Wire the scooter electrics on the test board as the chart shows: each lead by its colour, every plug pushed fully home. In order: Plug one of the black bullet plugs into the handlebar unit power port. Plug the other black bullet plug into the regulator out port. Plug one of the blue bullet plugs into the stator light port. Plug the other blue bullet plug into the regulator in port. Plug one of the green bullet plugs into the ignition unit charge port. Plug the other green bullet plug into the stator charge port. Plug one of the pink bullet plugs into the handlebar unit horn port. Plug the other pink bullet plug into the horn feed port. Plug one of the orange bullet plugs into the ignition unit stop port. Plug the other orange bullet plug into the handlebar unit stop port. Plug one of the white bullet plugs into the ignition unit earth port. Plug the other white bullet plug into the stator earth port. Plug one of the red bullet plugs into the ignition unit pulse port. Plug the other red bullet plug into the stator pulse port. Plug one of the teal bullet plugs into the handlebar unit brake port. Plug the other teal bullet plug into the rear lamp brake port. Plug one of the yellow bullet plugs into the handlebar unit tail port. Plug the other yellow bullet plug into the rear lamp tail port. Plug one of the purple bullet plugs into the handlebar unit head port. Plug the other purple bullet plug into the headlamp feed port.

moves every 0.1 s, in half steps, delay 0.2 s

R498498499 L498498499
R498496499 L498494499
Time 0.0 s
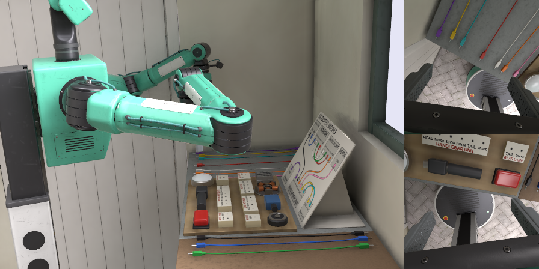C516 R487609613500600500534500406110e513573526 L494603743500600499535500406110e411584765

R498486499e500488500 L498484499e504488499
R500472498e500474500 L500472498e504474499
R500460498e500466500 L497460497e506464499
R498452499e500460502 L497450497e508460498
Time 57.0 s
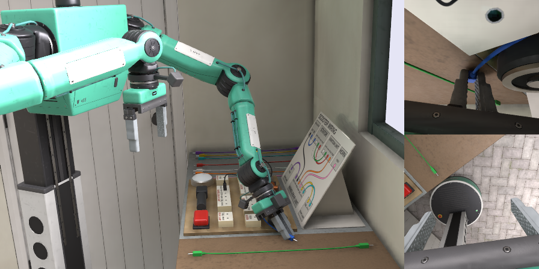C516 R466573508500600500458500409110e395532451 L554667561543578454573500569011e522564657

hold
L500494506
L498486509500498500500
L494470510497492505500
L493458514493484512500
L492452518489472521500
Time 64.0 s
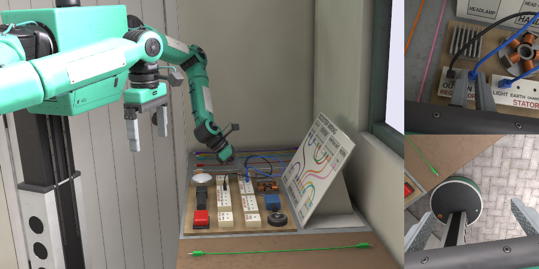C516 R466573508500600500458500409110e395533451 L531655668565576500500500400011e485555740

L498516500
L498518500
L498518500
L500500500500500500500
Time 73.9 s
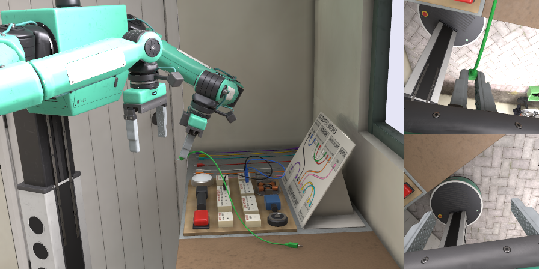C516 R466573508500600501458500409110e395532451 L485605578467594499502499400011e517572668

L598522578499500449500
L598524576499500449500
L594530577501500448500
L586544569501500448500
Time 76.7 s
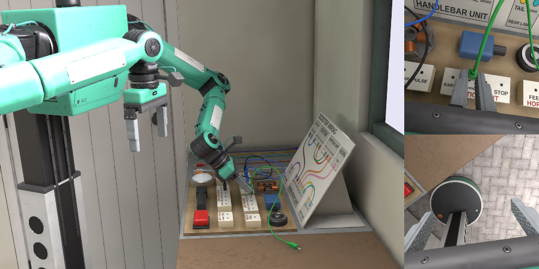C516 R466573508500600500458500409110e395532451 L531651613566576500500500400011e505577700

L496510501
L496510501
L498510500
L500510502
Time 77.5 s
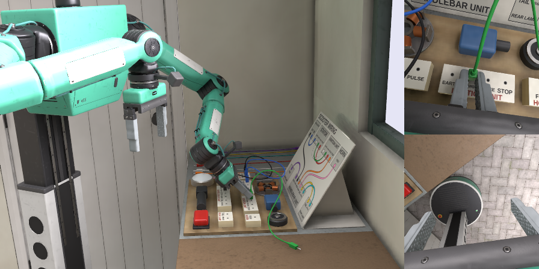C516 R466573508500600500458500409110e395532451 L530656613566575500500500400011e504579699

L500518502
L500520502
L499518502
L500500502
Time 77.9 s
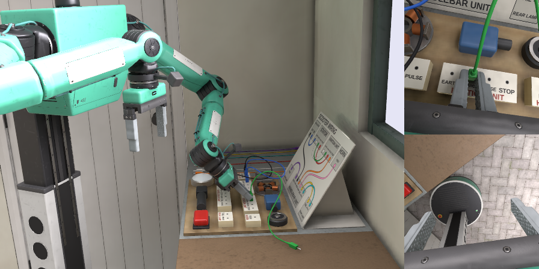C516 R466573508500600500458500409110e395532451 L530657613566575500500500400011e504580698

hold
hold
hold
hold
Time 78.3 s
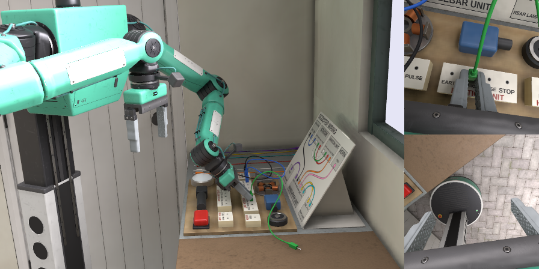C516 R466573508500600500458500409110e395533451 L530657613565576500500501400011e504580699

hold
L499498502
L499496502
hold
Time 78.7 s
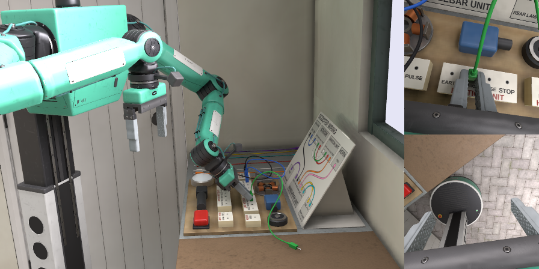C516 R466573508500600500458500409110e395532451 L530657613565576500500500400011e504580699

hold
hold
L498496500500500500515
L498496500500500500507
hold
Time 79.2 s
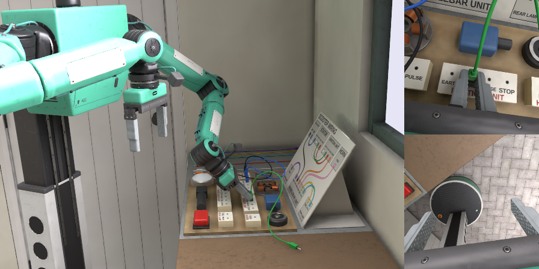C516 R466573508500600500458500409110e395532451 L530657613565576500499500400011e504579699

hold
L496496501
L492488502
L484476502
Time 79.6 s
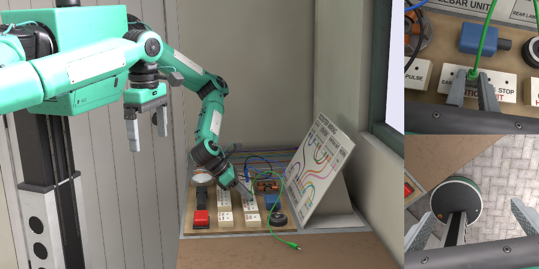C516 R466573508500600500458500409110e395532451 L530656613565576500499500400018e504579699

L475464500502504500500
L472454495506512499500
L475444490514522499500e520476497
L482436484523536500506e531462492
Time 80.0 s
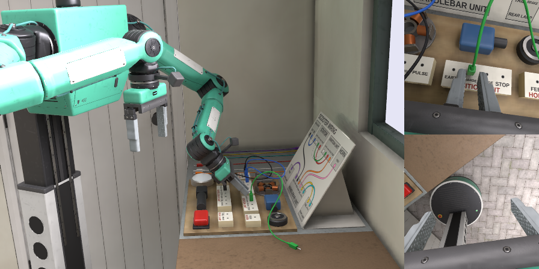C516 R466573508500600500458500409110e395532451 L526649613565576498495502400018e504578701

L490432478531548500500e536454489
L495430472537558499500e540450486
L497430470540564496500e541444483
L498430469542566494500e541440481
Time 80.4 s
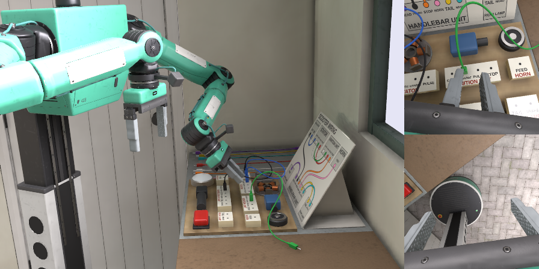C516 R466573508500600500458500409110e395533451 L523635608564576492462523410024e511568699

L498430469541566492500e538438480
L500436467541566490500e538436478
L507442463540566488500
L516454459540566488500
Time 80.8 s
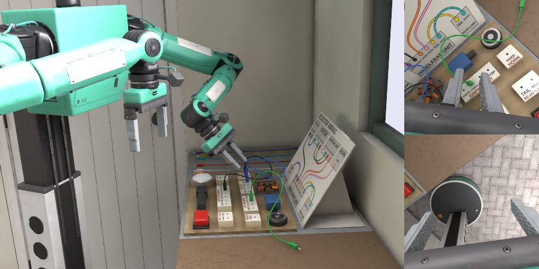C516 R466573508500600500458500409110e395532451 L523622602563576484431545444024e518559696

L525470452540566486500
L532482448539566482500e528442462
L540492445538566480500
L540502445538566480500
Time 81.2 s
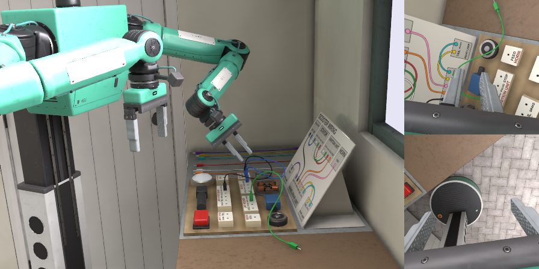C516 R466573508500600500458500409110e395532451 L528614592561576476422562498024e524546690

L536512448538566478500
L531524451535564477500e514468451
L524538457535564475500e512472443
L519548460536564470500
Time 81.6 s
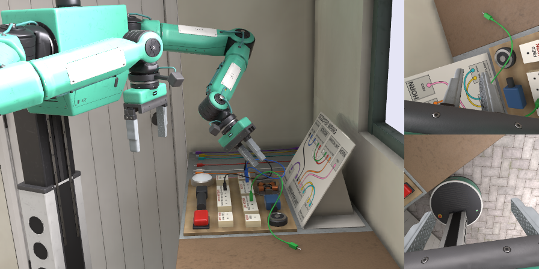C516 R466573508500600500458500409110e395532451 L537617579558574466450566556024e530534677

L515556463535564468500
L515560463535562468500e500520452
L514560466535562466500e494546468
L514560466534560465500e492554475
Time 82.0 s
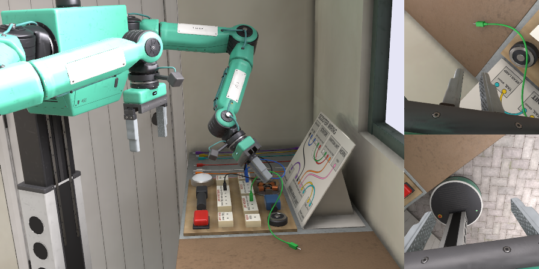C516 R466573508500600500458500409110e395532451 L542629570556571457499552585024e531534665

L514560466532560463500e489554474
L514560466530558464500e488550470
L514562466528554464500e486548462
L516558467525544467500e486544460
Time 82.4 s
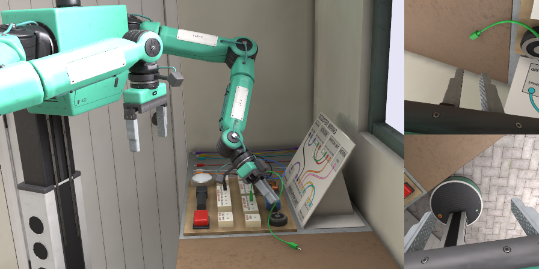C516 R466573508500600500458500409110e395532451 L545641563554568450544528586024e529542661

L515550471518532475500e485544465
L514540480510520483500e484540479
L509526487504510493500e487534491
L505514495501504498500e491524496
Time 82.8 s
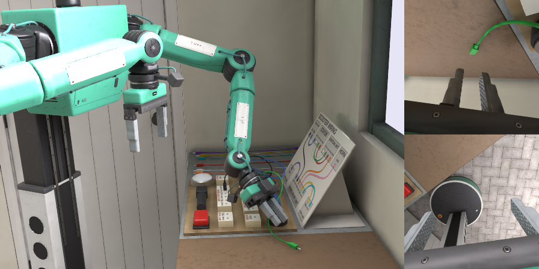C516 R466573508500600500458500409110e395532451 L549654555552565445572501570024e526553653

hold
hold
hold
L507512496500504500500
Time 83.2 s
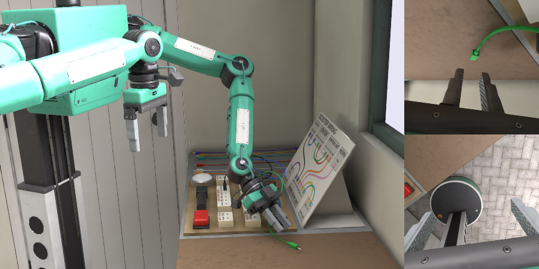C516 R466573508500600500458500409110e395532451 L549656554552565444573500568024e525556653

L517524487500510500500
L522534482500514500500
L520538481500512500500
L513530486500508500500
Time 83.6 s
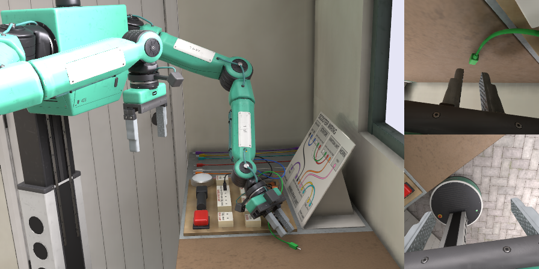C516 R466573508500600500458500409110e395532451 L553661551548565441577500563024e523559650

L505516495
L502506501
L499506502
L499506502
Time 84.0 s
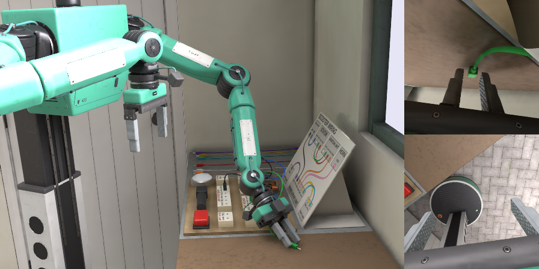C516 R466573508500600500458500409110e395532451 L555666549546565440580500561024e521563648

L499504502
L500504502
hold
hold
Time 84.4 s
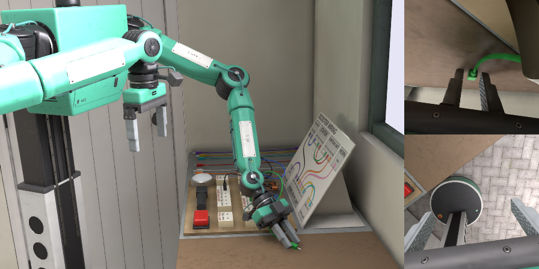C516 R466573508500600500458500409110e395532451 L555667549546565439580500561024e520564648

L500504502500500500476
hold
hold
hold
hold
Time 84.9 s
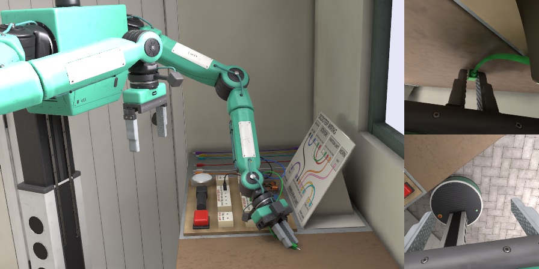C516 R466573508500600500458500409110e395532451 L554667549546564439580500560011e520565648

hold
L502496508
L501486510502496500500
L496470509500492506500
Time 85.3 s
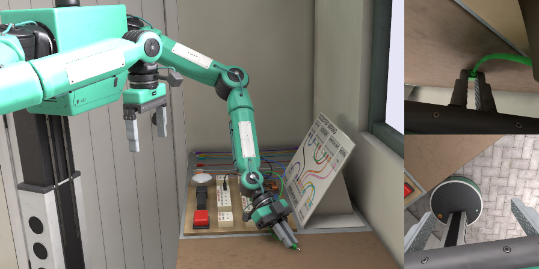C516 R466573508500600500458500409110e395532451 L554667549546564439580501560011e520565648

L493460512493488514500
L494456516488478526500
L493456520485466537500
L495456520483454546500
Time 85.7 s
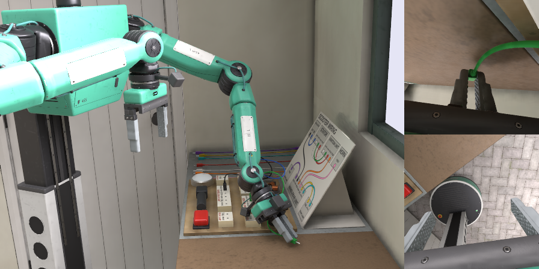C516 R466573508500600500458500409110e395532451 L554661551546566441575508566011e524558652

L497462521480448552500
L497464519480444552500
L497464521480440552500e510474516
L495464520482440550500
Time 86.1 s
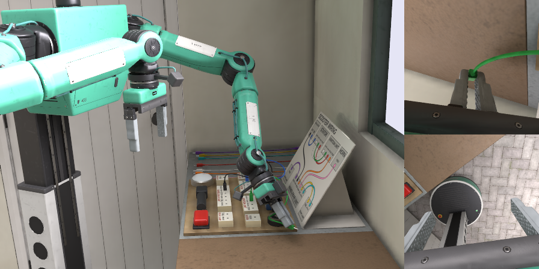C516 R466573508500600500458500409110e395532451 L553652555541574447539539584011e527552658

L495464522484438550500
L495464522485436547500
L495464522487436545500
L495464520488434542500
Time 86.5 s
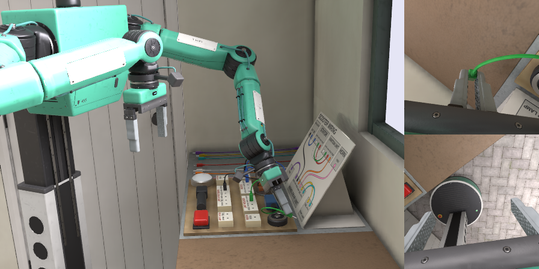C516 R466573508500600500458500409110e395532451 L552644559535582455481554582011e528548663

L497464521488432542500
L495464520489432540500e499498513
L495466522491430537500e500496508
L495464520493428537500e500500506
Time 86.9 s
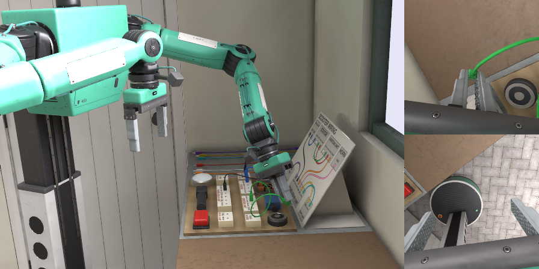C516 R466573508500600500458500409110e395532451 L552637563528589463429545554011e528548668

L495464520494428534500e501498504
L497464521496428532500
L497464521498426532500
L495464522499424529500
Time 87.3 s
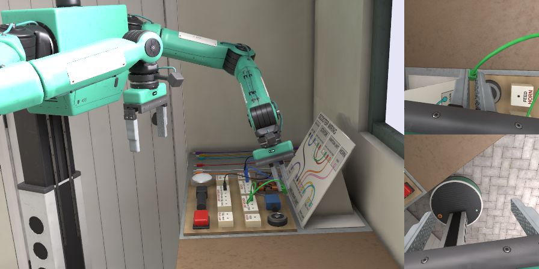C516 R466573508500600500458500409110e395532451 L551629567521594472403523505011e528547671

L495464520501424527500
L495464520500424525500e502494493
L495464522502422522500e504488493
L495466528505422519500
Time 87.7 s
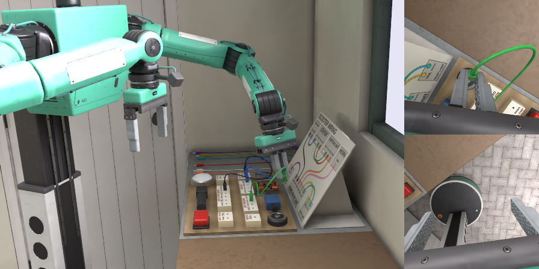C516 R466573508500600500458500409110e395532451 L551623571515597481410505457011e528547671

L493470537507422519500
L491478556506424517500
L490484577508428515500
L488492598507438511500e490494566
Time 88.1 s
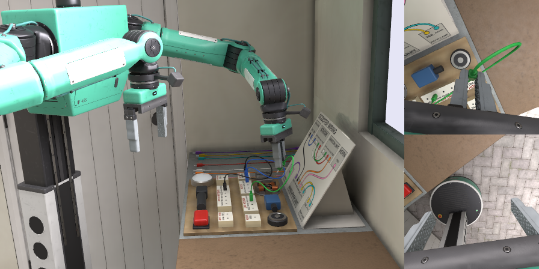C516 R466573508500600500458500409110e395532451 L550615578507599492455496411011e528546674

L483496612506452507500e484488584
L477500619504470501500e476488599
L473500620502486493500e467488605
L468504617501494479500e458486610
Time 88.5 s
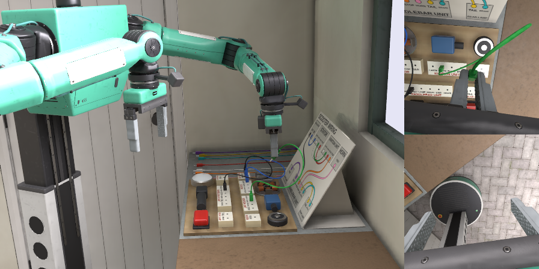C516 R466573508500600500458500409110e395532451 L547614599502600498496499400011e524543693

L462510611502498468500
L457530598502500458500
L459550583500500451500
L465574567499500449500
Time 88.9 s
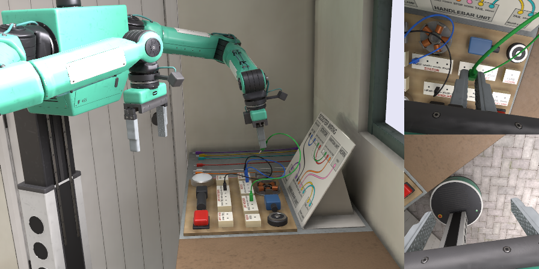C516 R466573508500600500458500409110e395532451 L540616624520598500500500400011e513541716

L472590552500500451500
L477594539499502457500e478554502
L483590529499502463500
L488574517500500475500
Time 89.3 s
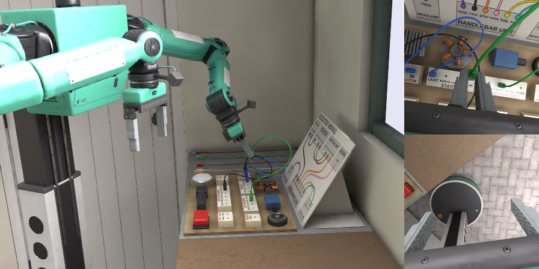C516 R466573508500600500458500409110e395532451 L533633637553585500500500400011e505550723

L492558510501500487500
L497536505500500494500
L499520502
L498508500
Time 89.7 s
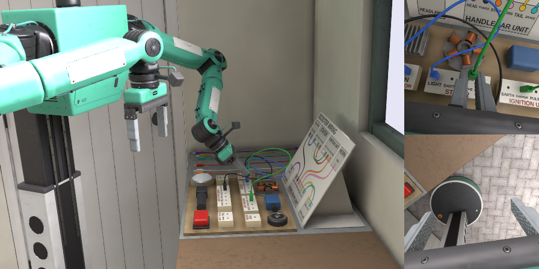C516 R466573508500600500458500409110e395532451 L531648641566576500500500400011e503559720

hold
hold
hold
hold
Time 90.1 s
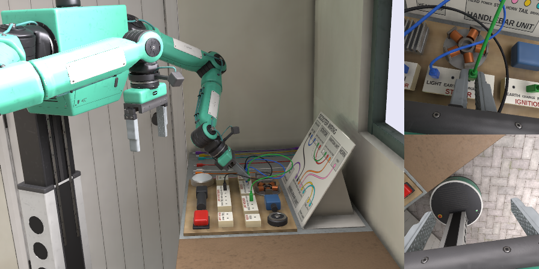C516 R466573508500600500458500409110e395532451 L531650641566575499500500400011e503560720

hold
hold
L498500500
L498502500
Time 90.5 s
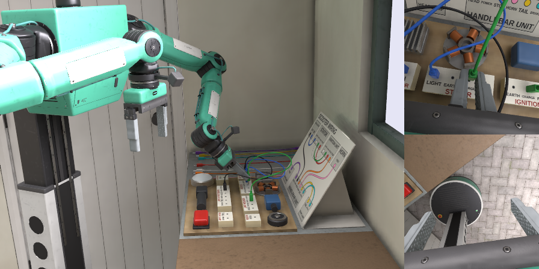C516 R466573508500600500458500409110e395532451 L531650641566575499500500400011e503560720

L498506500
L498508500
L498510500
L498510500
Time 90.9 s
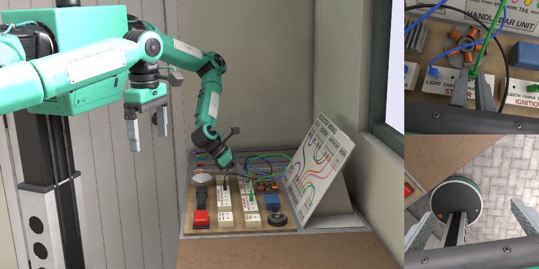C516 R466573508500600500458500409110e395532451 L531651641566575499500500400011e503560720

L498510500e506502490
L498510500
L498510500
L498510500
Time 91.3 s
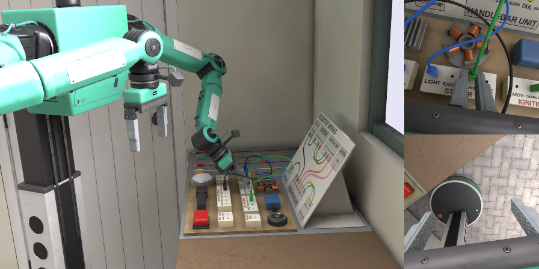C516 R466573508500600500458500409110e395532451 L531653641566575499500500400011e503561719

L500512500
L500512500
L500512500
L500514500
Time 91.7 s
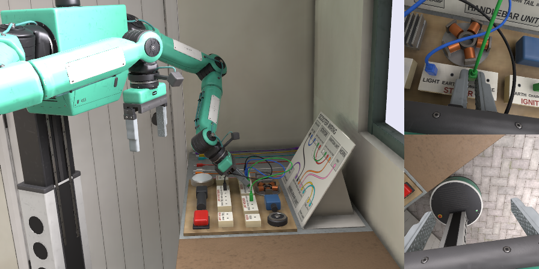C516 R466573508500600500458500409110e395532451 L530656641566575500500500400011e503562718

L500518500
L500518500
L500500500500500500500
hold
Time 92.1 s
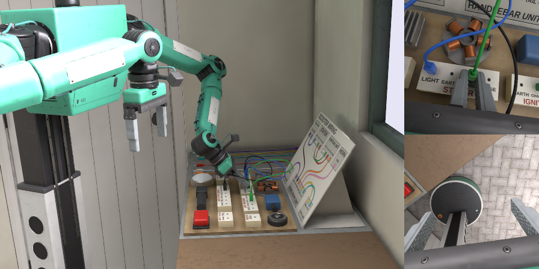C516 R466573508500600500458500409110e395532451 L530657641567575500500500400011e503563717

hold
hold
hold
hold
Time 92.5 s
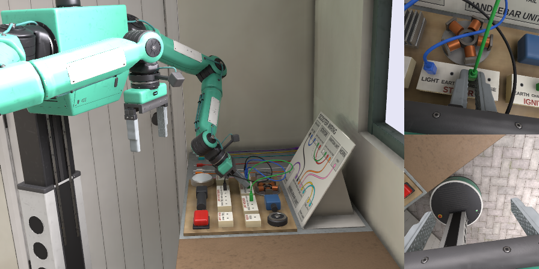C516 R466573508500600500458500409110e395532451 L530657641566575500500500400011e503563717

L500498500499502502500
L500496500
L500496500500500500500
hold
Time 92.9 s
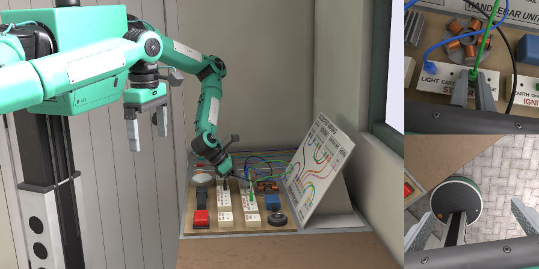C516 R466573508500600500458500409110e395532451 L530657641565576499499500400011e503563718

hold
L498496500500500498514
L498496500500500498507
hold
